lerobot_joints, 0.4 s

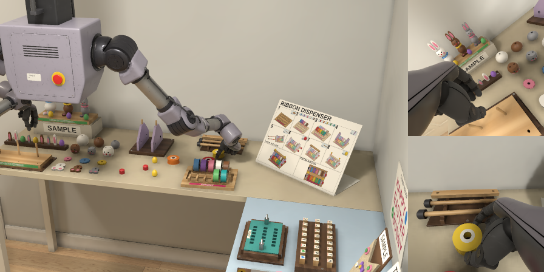R joints 16 31 54 68 -39 -5, 534 -485 823, 19 50 -84, 92 -40 -3, 30, tips 12 15 124, 23 76 126, 5 43 71, -11 40 63, -27 38 56. L joints -33 25 138 9 -67 20, 313 323 975, 0 0 -100, -100 0 0, 20, tips 15 -30 125, 22 -65 126, 5 -64 125, -11 -40 67, -27 -37 59. Torso joints 577. Base. Camera -1583 -865 1849, 90 19 -40, 21 -98 0
{"right_j1.pos": 15.8, "right_j2.pos": 31.3, "right_j3.pos": 54.0, "right_j4.pos": 67.9, "right_j5.pos": -38.9, "right_j6.pos": -5.1, "right_grip.pos": 31, "right_thumb_x.pos": 12.1, "right_thumb_y.pos": 14.7, "right_thumb_z.pos": 124.1, "right_index_x.pos": 23.1, "right_index_y.pos": 75.8, "right_index_z.pos": 125.5, "right_middle_x.pos": 5.0, "right_middle_y.pos": 43.3, "right_middle_z.pos": 70.8, "right_ring_x.pos": -11.4, "right_ring_y.pos": 40.3, "right_ring_z.pos": 62.5, "right_little_x.pos": -27.2, "right_little_y.pos": 37.9, "right_little_z.pos": 56.1, "left_j1.pos": -33.0, "left_j2.pos": 24.9, "left_j3.pos": 138.2, "left_j4.pos": 9.1, "left_j5.pos": -66.7, "left_j6.pos": 20.0, "left_grip.pos": 21, "left_thumb_x.pos": 15.2, "left_thumb_y.pos": -29.5, "left_thumb_z.pos": 124.6, "left_index_x.pos": 22.0, "left_index_y.pos": -64.6, "left_index_z.pos": 125.6, "left_middle_x.pos": 5.0, "left_middle_y.pos": -64.4, "left_middle_z.pos": 125.2, "left_ring_x.pos": -11.3, "left_ring_y.pos": -39.9, "left_ring_z.pos": 66.5, "left_little_x.pos": -27.0, "left_little_y.pos": -37.4, "left_little_z.pos": 59.4, "t1.pos": 577.4, "forward.pos": 0.0, "left.pos": 0.0, "turn_left.pos": 0.0}

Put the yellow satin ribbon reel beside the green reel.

{"right_j1.pos": -1.7, "right_j2.pos": 34.6, "right_j3.pos": 81.9, "right_j4.pos": 42.5, "right_j5.pos": -38.5, "right_j6.pos": 18.9, "right_grip.pos": 15, "right_thumb_x.pos": 19.1, "right_thumb_y.pos": 50.3, "right_thumb_z.pos": 115.0, "right_index_x.pos": 20.1, "right_index_y.pos": 41.8, "right_index_z.pos": 113.6, "right_middle_x.pos": 5.0, "right_middle_y.pos": 43.4, "right_middle_z.pos": 66.7, "right_ring_x.pos": -11.4, "right_ring_y.pos": 40.8, "right_ring_z.pos": 58.5, "right_little_x.pos": -27.2, "right_little_y.pos": 38.4, "right_little_z.pos": 53.4, "left_j1.pos": -32.8, "left_j2.pos": 24.8, "left_j3.pos": 138.1, "left_j4.pos": 9.1, "left_j5.pos": -66.8, "left_j6.pos": 19.9, "left_grip.pos": 21, "left_thumb_x.pos": 15.3, "left_thumb_y.pos": -29.4, "left_thumb_z.pos": 124.6, "left_index_x.pos": 22.1, "left_index_y.pos": -64.0, "left_index_z.pos": 125.8, "left_middle_x.pos": 5.0, "left_middle_y.pos": -64.0, "left_middle_z.pos": 125.4, "left_ring_x.pos": -11.3, "left_ring_y.pos": -40.7, "left_ring_z.pos": 66.1, "left_little_x.pos": -26.7, "left_little_y.pos": -37.5, "left_little_z.pos": 59.3, "t1.pos": 577.4, "forward.pos": -0.1, "left.pos": -0.1, "turn_left.pos": 0.0}
